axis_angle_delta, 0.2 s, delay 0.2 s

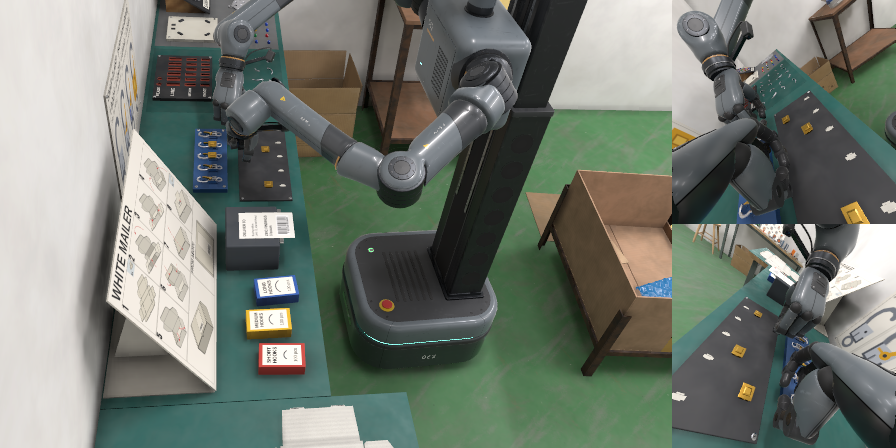R 606 -57 40, -1 0 -100, 31 95 0, 2, tips 17 33 107, 25 60 109, 6 43 74, -13 40 67. L 584 77 42, 1 2 -100, -8 100 2, 0, tips 17 -40 107, 24 -51 108, 6 -44 72, -13 -40 64. Camera 687 1324 1040, -20 -69 -69, -98 17 11

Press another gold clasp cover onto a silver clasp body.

right position: -2.9 0.3 -1.0; rotation: -0.43 -0.08 0.90 1.1; gripper: 0.4; thumb: 0.0 -0.2 0.0; index: 0.1 0.1 0.0; middle: 0.0 0.0 0.0; ring: 0.0 0.0 0.0
left position: -3.3 4.8 -0.6; rotation: 0.00 0.02 1.00 0.5; gripper: 0.4; thumb: 0.0 0.8 0.0; index: 0.1 -1.0 0.1; middle: 0.0 0.0 0.3; ring: 0.0 0.0 0.3
